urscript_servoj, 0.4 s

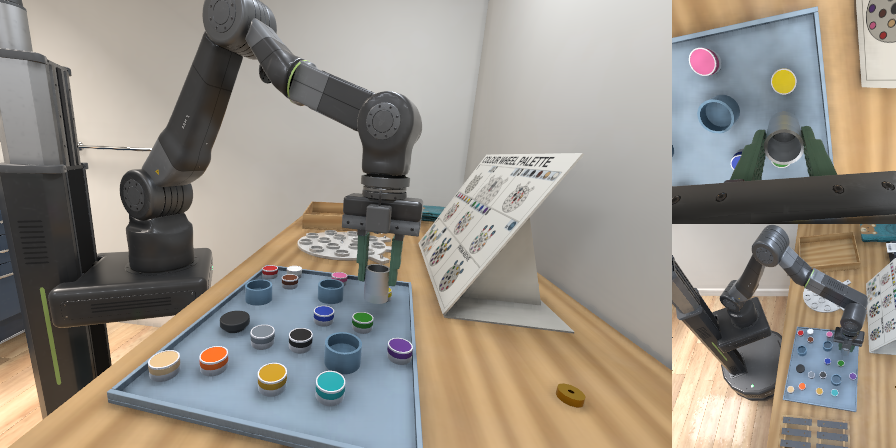R joints 43 45 67 0 68 -97, 441 -447 69, 0 0 -100, 81 -59 0, 36. Torso joints 355. Camera 227 -847 249, 32 92 -22, 95 -32 5
servoj([0.7547, 0.7807, 1.1762, 0.0022, 1.1826, -1.6913])
rq_move(171)
set_torso([0.355])

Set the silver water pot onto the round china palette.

servoj([0.7545, 0.7743, 1.1689, 0.0022, 1.1968, -1.6911])
rq_move(194)
